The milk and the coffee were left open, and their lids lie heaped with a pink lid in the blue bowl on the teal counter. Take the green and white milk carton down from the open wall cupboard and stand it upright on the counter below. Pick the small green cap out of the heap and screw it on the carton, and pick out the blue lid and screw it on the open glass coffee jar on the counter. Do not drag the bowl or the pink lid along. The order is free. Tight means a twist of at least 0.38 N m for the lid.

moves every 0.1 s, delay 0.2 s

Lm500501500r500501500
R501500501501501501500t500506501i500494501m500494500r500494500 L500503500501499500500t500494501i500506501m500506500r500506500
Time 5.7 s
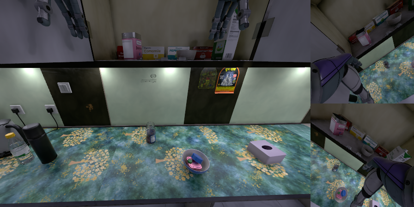C523 R546486330500600500497500600096t515488623i521606624m504606625r487607622e587490269 L450486322500600500503500400096t515512623i521394624m504394625r487393622e411491263

R503499502502502502500t500508501i500492501m500495500 L499509500503499499500t500489501i500511501m500512500r500512500
R506497504504505504500t500515503i500491502m500494500r500494500 L498519500506497498500t500492501i500507501m500511500r500511500
R509496507507508507500t500503500i500498500m500498500r500499500 L498531499510495496500t500494500i500505500m500505500r500505500
R511495509509510509500t500501500i500498500m500495500r500496500 L498542499513493495500t500494501i500503500m500501500r500502500
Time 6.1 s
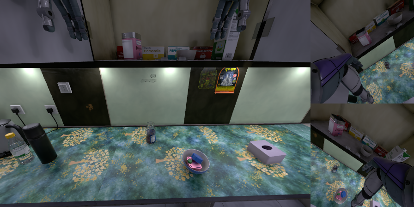C523 R547486330498600502499498600090t515495624i521598625m504602625r488601622e587490269 L450489322501600503504503400086t515504624i521403626m504402625r488402622e409492263

R513495510510512510500t500512501i500493501 L498549498515492495500t500480501i500511501m500504500
R514494510511513511500t501533499i499482501m500490500 L498554498516492494500t500498500i500501500m500501500
R515494511512514511500t500502500i500499500m500499500 L498557498517492493500t500489500i500506501m500505500
R514494511512513511500t500486498i500507498 L500555499515493492500t500510499i500496499m500499500e475534483
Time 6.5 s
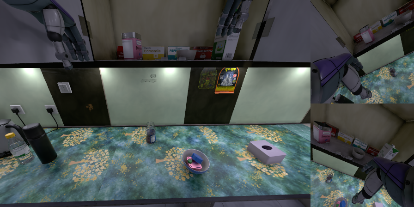C523 R551484334488598513513488598081t515500625i521595626m504597625r488598622e592493267 L449503323505598520514519403073t515495625i521408626m504406625r488405622e396503259

R514494512511513511500 L502555500513494491500e479532484
R514495511511513511500i500505499e511512500 L504552502510496490500e484529488
R515495511511513511500 L505553503509498489500e488529490
R514495511512513511500t500499500 L507550504506500487500
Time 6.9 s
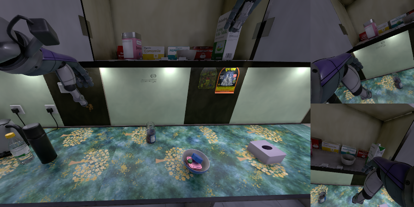C523 R557481340476591535536475590081t515499625i521595625m504596625r488597622e598496265 L450528323513589543528539412075t515498625i521408625m504407625r488406622e385518252

R513495512511513511500 L510549505504501486500
R513495512511514511500 L511547508502503484500
R513495512511513511500 L513547509500505483500
R513496511511513510500 L514545508499506483500
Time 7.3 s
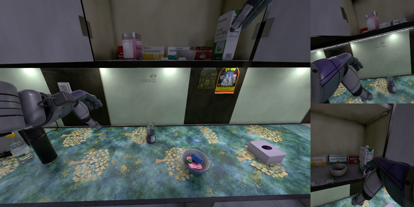C523 R562478346471579554557469576084t515497624i521596625m504596625r488597622e602501265 L454549326529581550535540415078t515500624i521407625m504407625r488406622e380530249

R513496511512513510500 L515544508498507482500
R511496510511512510500 L515541508498508482500
R510496510509511509500 L513538508498507484500
R509496509508510509500 L513535508498506486500
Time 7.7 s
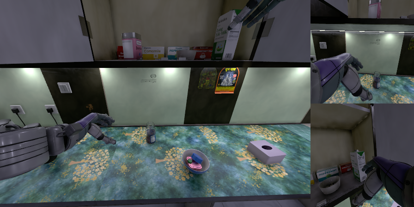C523 R568476351472565571574468559084t515498624i521596625m504596625r488597622e605504265 L461567329553572545536529411078t515500624i521407625m504407625r488406622e379539247

R507498507507508507500 L510526506498505489500e502525502
R506498505505506504500 L508519504498504492500e502533498
R504498504504505503500 L505516503499503494500e503535495
R503498503504504504500 L505515503499502494500e504532495
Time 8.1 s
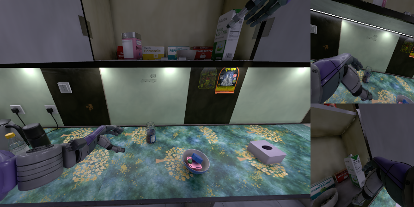C523 R571474354475553581584472545084t515498624i521596625m504596625r488597622e605505266 L466579331569562538533520408078t515500624i521407625m504407625r488406622e379547248

R504500504504504504500 L504516503499502494500e505529496
R505499505504505504500 L507518504499503493500e506529496
R508498508506508506500 L511528506499505488500e511539495
R509495510510511509500 L514538508498506484500e517546495
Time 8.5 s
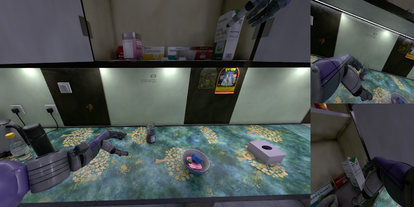C523 R573473356477547585589474538084t515498624i521596625m504596625r488597622e605506266 L468585333575556534531516406078t515500624i521407625m504407625r488406622e381560246

R511497513511513511500 L516548509496507482500e522550496
R511495512511513511500 L517545510497508482500e524543499
R512495512511513511500 L516541509498507483500e522533504
R512495512512513511500 L514536508498505485500
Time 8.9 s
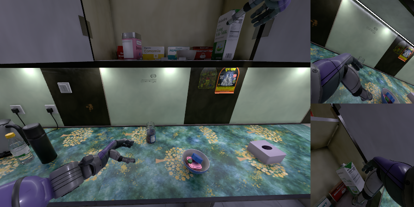C523 R577471361486533593596482521084t515498624i521596625m504596625r488597622e603506269 L475600336589539525524507403078t515500624i521407625m504407625r488406622e387578245

R510496512511512510500 L509525505498504490500
R509496511509511509500 L506515503499503494500
R506497507506508506500 L502506501
R504499504504505504500 L501502500500500499500
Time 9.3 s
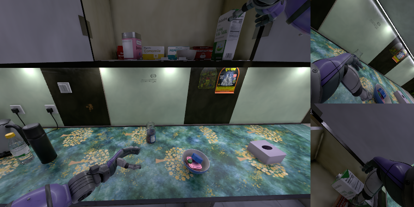C523 R582468366499517599600495502084t515498624i521596625m504596625r488597622e599506273 L480612338596522517517500401078t515500624i521407625m504407625r488406622e394587248

L500500500
R501500501501501500500
hold
hold
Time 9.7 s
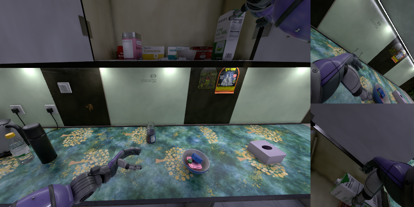C523 R584468367505512599600500495084t515498624i521596625m504596625r488597622e596506276 L481613338597521516517500401078t515500624i521407625m504407625r488406622e395588249

R500500505500499500500e499498499
R502502511500498500500
R504504520500496500500
R506505528500495500500
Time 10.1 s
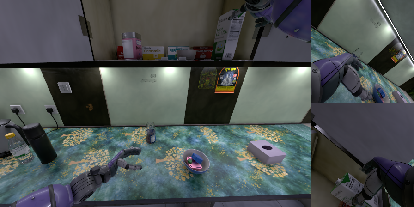C523 R584467369504512599600500496084t515498624i521596625m504596625r488597622e596506276 L481613338596521516517500401078t515500624i521407625m504407625r488406622e395588249

R505504532500496500500
R503503532500497500500
R500501529e482497511
R500500526
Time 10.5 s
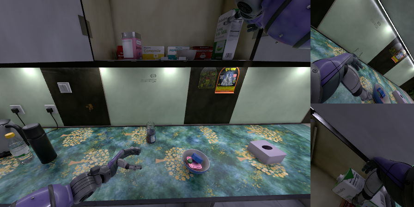C523 R586469380498512599600500502084t515498624i521596625m504596625r488597622e593507279 L481613338596521516517500401078t515500624i521407625m504407625r488406622e395588249

R499499524
R499501523
R499499517
R500500510
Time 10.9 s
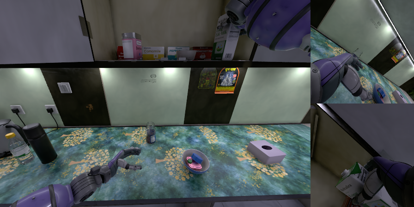C523 R586470391497512599600500503084t515498624i521596625m504596625r488597622e585506285 L481614338596521516517500401078t515500624i521407625m504407625r488406622e395588249

R500500504
hold
hold
Rt500503500i500497500m500497500r500497500
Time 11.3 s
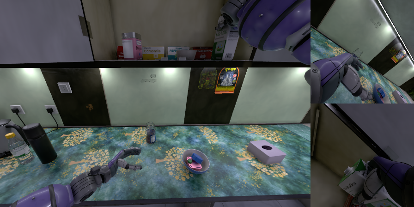C523 R586469395497512599600500503084t515498624i521596625m504596625r488597622e579506287 L481614338596521516517500401078t515500624i521407625m504407625r488406622e395588249

Rt500505500i500494500m500495500r500495500
Rt500505500m500495500r500495500
Rt500505500i500494500m500495500r500495500
Rt500505500i500494500m500495500r500495500
Rt500505500i500494500m500495500r500495500
Rt500505500i500494500m500495500r500495500
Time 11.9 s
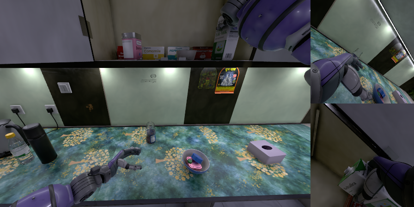C523 R586470395498512599600500502072t515503624i521590625m504590625r488591622e579506287 L481614338596521516517500401078t515500624i521407625m504407625r488406622e395588249

Rt500504500i500495500m500495500r500495500
Rt500504500i500495500m500495500r500495500
Rt500504500i501500500m500495500r500495500
Rt500503500i500498500m500499500r500494500
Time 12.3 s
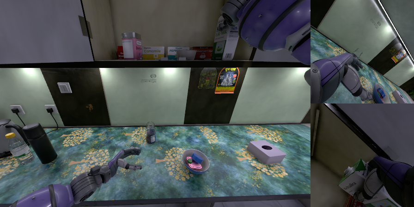C523 R586470395498512599600500502060t515509624i521583625m504584625r488585622e579506287 L481614338596521516517500401078t515500624i521407625m504407625r488406622e395588249

Rt500511500i500494500m500498500r500499500
Rt501519498i499489499m500496499r500498500
Rt501521498i500489499m500495499
Rt501521497i500487499m500493499r500497500
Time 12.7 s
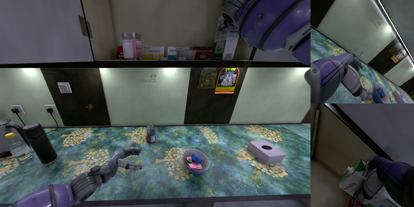C523 R586470395498512599600500502058t515510624i521582625m504582625r488582622e579506287 L481614338596521516517500401078t515500624i521407625m504407625r488406622e395588249

Rt501521497m500492499
hold
Rm500493499r500497499
hold
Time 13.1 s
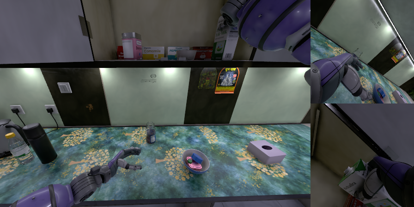C523 R586470395498512599600500503054t515512625i521580626m504581625r487582622e579506287 L481614338596521516517500401078t515500624i521407625m504407625r488406622e395588249

R501499500
R501497500
R500493499
R500490498
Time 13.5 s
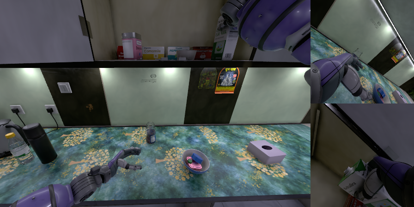C523 R586469395498512599600500502054t515512625i521580626m504581625r487582621e579506287 L481614338596521516517500401078t515500624i521407625m504407625r488406622e395588249

R499487497
R499487496t505521497
R498488496
R499491498t506521497
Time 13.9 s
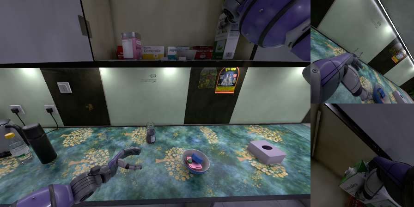C523 R586467395498513599600500502054t512512624i521580626m504581625r487582621e577505287 L481613338596521516517500401078t515500624i521407625m504407625r488406622e395588249

hold
R500498499
hold
Rt506521497
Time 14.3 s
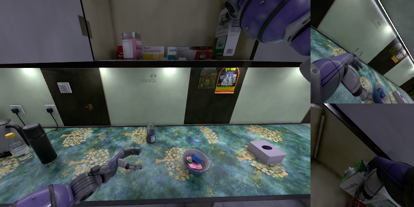C523 R586464394498512599600500502054t513512624i521580626m504581625r487582621e575503287 L481613338596521516517500401078t515500624i521407625m504407625r488406622e395588249

hold
hold
hold
R499499498
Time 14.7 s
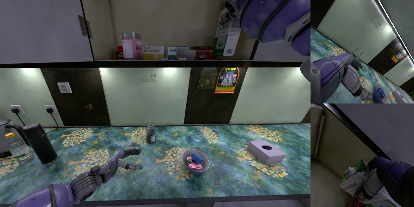C523 R586464394498512599600500502054t514512624i521580626m504581625r487582621e575503287 L481613338596521516517500401078t515500624i521407625m504407625r488406622e395588249

hold
Rt506522497i499488498r500497500
hold
hold
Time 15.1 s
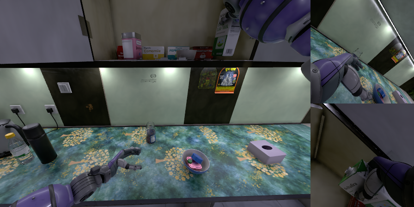C523 R586464394498512599600500502054t514512624i521580626m504581625r487582621e575503287 L481614338596521516517500401078t515500624i521407625m504407625r488406622e395588249

R497498493500499500500
R493497486500498500500
R487496473499496500500e527500485
R481495463499494499500e532499481
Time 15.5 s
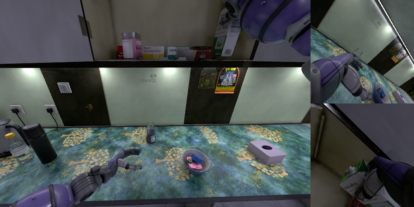C523 R585464393497512599600500503054t515512624i519580625m504581625r487581621e577503286 L481614338596521516517500401078t515500624i521407625m504407625r488406622e395588249

R476495453499493499500e534500478
R473496449499492499500e530501479
R474498452499491500500e526502480
R476504458498489500500e523505483
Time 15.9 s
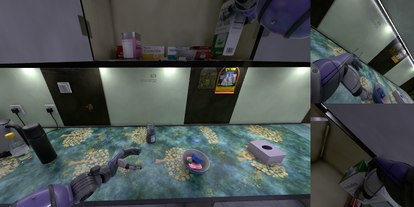C523 R578463380490513599600499510054t515512624i519580625m504580625r487581621e589504280 L481613338596521516517500401078t515500624i521407625m504407625r488406622e395588249

R478509465498488499500e523508483
R479517472499486499500
R481524481499484500500
R484531489499483500500
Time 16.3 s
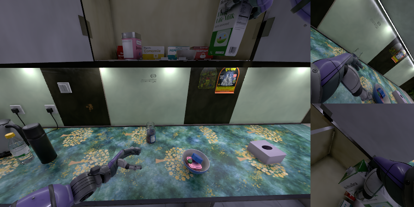C523 R568465362477515596597498524054t515512625i519580625m504580625r487581621e599506272 L481613338596521516517500401078t515500624i521407625m504407625r488406622e395588249

R486538498499481500500
R488543504500480500500e523529486
R489545506500479500500e522529484
R489546507500479500500e520529484
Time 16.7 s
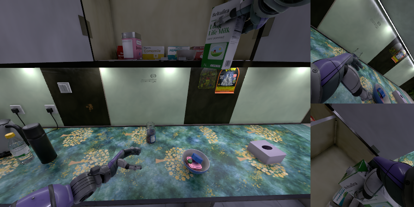C523 R560478357455516588589498546054t515512625i519580625m504580625r487581621e608515268 L481613338596521516517500401078t515500624i521407625m504407625r488406622e395588249

R489546508500479500500e515527486
R489547509499479500500e512523488
R489545508500480501500
R489546508500479501500
